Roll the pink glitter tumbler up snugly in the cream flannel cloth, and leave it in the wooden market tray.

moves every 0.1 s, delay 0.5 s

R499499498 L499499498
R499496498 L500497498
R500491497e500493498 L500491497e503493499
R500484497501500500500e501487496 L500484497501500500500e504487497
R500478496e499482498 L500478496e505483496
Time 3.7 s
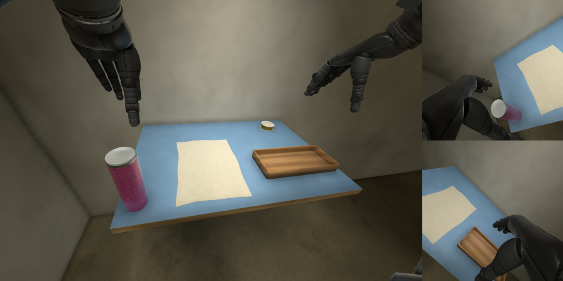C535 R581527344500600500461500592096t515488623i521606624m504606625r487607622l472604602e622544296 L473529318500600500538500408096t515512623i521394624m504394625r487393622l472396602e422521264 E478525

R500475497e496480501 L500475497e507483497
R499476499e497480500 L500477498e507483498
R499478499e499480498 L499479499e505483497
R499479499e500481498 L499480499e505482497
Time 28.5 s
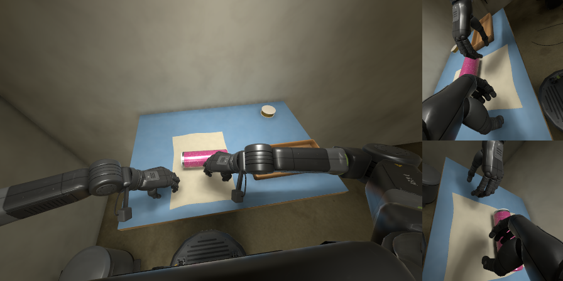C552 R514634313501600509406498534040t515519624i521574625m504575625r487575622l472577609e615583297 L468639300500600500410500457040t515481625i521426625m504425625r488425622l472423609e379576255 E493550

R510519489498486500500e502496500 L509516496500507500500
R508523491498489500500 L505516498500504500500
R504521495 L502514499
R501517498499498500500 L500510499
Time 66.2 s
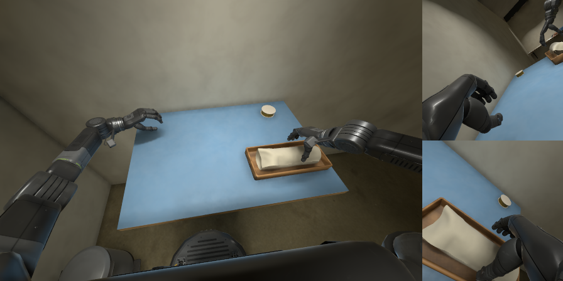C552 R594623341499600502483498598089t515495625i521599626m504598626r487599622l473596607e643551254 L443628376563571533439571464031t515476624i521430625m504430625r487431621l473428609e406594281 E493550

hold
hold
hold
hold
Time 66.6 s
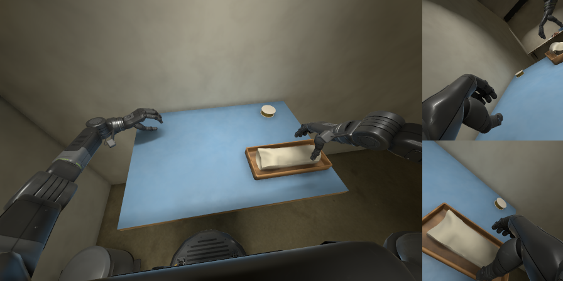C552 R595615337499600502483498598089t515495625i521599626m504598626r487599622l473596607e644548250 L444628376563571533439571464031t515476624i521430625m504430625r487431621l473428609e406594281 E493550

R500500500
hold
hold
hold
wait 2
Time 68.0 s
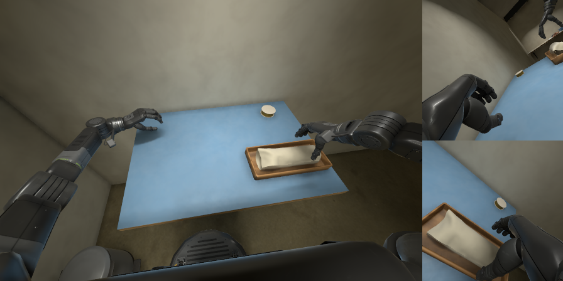C552 R595615337499600501483498598089t515495625i521599626m504598626r487599622l473596607e644549250 L443628376563571533439571464031t515476624i521430625m504430625r487431621l473428609e406594281 E493550

done
